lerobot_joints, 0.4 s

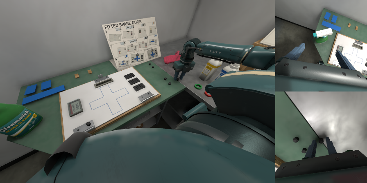R joints 90 91 -99 99 -92 81 -153, 357 -517 8, -1 0 -100, -32 -95 0, 32. L joints 140 68 -99 119 -80 99 -122, 396 302 309, 46 7 -88, 14 -99 -1, 105. Torso joints 305. Base. Head -31 49. Camera 96 -40 417, 56 -34 -76, -52 -86 0
{"right_j1.pos": 89.5, "right_j2.pos": 91.3, "right_j3.pos": -98.9, "right_j4.pos": 99.4, "right_j5.pos": -91.5, "right_j6.pos": 81.4, "right_j7.pos": -152.8, "right_grip.pos": 29, "left_j1.pos": 139.7, "left_j2.pos": 67.9, "left_j3.pos": -99.0, "left_j4.pos": 119.5, "left_j5.pos": -79.6, "left_j6.pos": 99.2, "left_j7.pos": -121.9, "left_grip.pos": 95, "t1.pos": 304.9, "forward.pos": 0.0, "left.pos": 0.0, "turn_left.pos": 0.0, "pan.pos": -31.1, "tilt.pos": 49.5}

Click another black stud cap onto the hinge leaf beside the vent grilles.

{"right_j1.pos": 89.0, "right_j2.pos": 91.1, "right_j3.pos": -99.2, "right_j4.pos": 99.2, "right_j5.pos": -91.6, "right_j6.pos": 80.4, "right_j7.pos": -152.8, "right_grip.pos": 0, "left_j1.pos": 139.7, "left_j2.pos": 67.9, "left_j3.pos": -99.0, "left_j4.pos": 119.5, "left_j5.pos": -79.6, "left_j6.pos": 99.2, "left_j7.pos": -121.9, "left_grip.pos": 95, "t1.pos": 304.9, "forward.pos": 0.0, "left.pos": 0.0, "turn_left.pos": 0.0, "pan.pos": -31.1, "tilt.pos": 49.5}
